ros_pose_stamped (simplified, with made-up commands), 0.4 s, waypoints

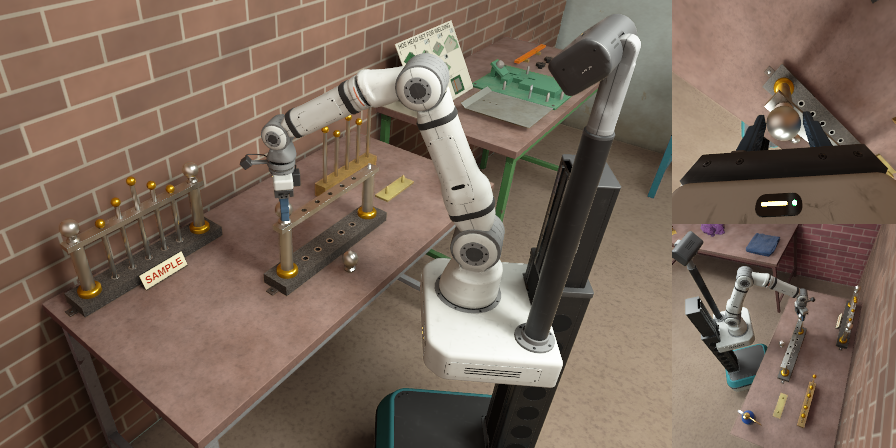R 544 -119 1032, -1 0 -100, 24 -97 0, 53. Base. Camera 307 1081 1864, 7 -81 -58, -100 -9 1
pose: {position: {x: 0.5435, y: -0.1193, z: 1.0316}, orientation: {x: -0.993, y: -0.121, z: 0.005, w: 0.000}}
gripper: {position: 0.0533}
base: {forward: 0.0000, left: 0.0000, turn_left: 0.000}

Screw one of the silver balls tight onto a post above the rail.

pose: {position: {x: 0.5434, y: -0.1197, z: 1.0321}, orientation: {x: -0.848, y: -0.531, z: 0.003, w: 0.000}}
base: {forward: 0.0002, left: 0.0000, turn_left: 0.000}
